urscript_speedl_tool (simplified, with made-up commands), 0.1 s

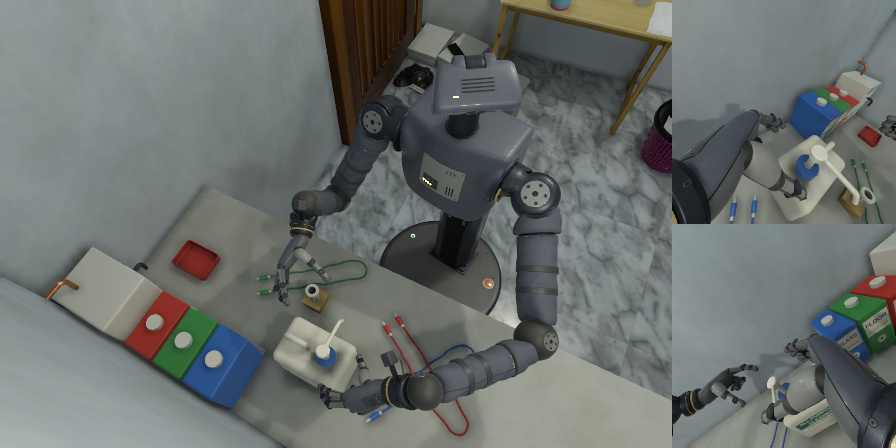R -192 1033 397, 47 26 -84, -88 5 -47, 96, tips 15 -9 124, 21 103 125, 4 103 125, -12 104 122, -28 103 103. L -113 1097 205, -48 65 59, 78 0 63, 96, tips 15 9 124, 24 -100 125, 6 -103 125, -10 -40 66, -22 -39 61. Base. Camera 2147, -10 87 48, 99 11 0

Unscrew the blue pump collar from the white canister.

right: speedl(in_tool([-0.028, 0.008, 0.016, -0.08, -0.27, -0.26]), a=5)
right: rq_move(54)
right: set_thumb([0.001, 0.032, 0.001])
right: set_index([-0.001, -0.023, 0.001])
right: set_middle([0.000, -0.027, 0.000])
right: set_ring([0.000, -0.028, 0.001])
right: set_little([0.005, -0.017, 0.005])
left: speedl(in_tool([0.018, 0.005, -0.022, 0.00, 0.00, 0.00]), a=5)
left: rq_move(56)
left: set_thumb([0.000, -0.028, 0.001])
left: set_index([-0.002, -0.012, 0.001])
left: set_middle([0.000, 0.027, 0.000])
left: set_ring([0.000, 0.000, 0.000])
left: set_little([0.000, 0.000, 0.000])
set_base([0.000, 0.000, 0.00])
